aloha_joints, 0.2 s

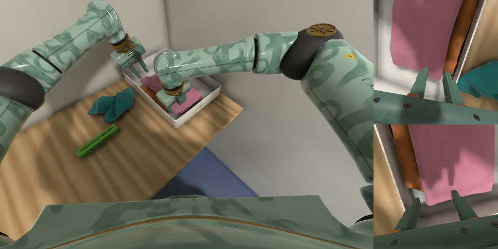R joints 99 5 -104 88 104 -90 71, 503 30 57, 20 -1 -98, 65 -74 14, 60. L joints 86 26 -69 63 109 -101 -74, 651 176 100, 12 -21 -97, -64 73 -24, 30. Torso joints 266. Base. Camera 163 -2 484, 50 -2 -87, -3 -100 0
[1.494, 0.456, -1.197, 1.100, 1.907, -1.767, -1.297, 0.27, 1.732, 0.093, -1.807, 1.539, 1.814, -1.578, 1.236, 0.55, 0.266, 0.000, 0.000, 0.000]

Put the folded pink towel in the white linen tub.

[1.494, 0.456, -1.197, 1.100, 1.907, -1.767, -1.297, 0.27, 1.728, 0.096, -1.806, 1.541, 1.813, -1.575, 1.232, 0.55, 0.266, 0.000, 0.000, -0.001]
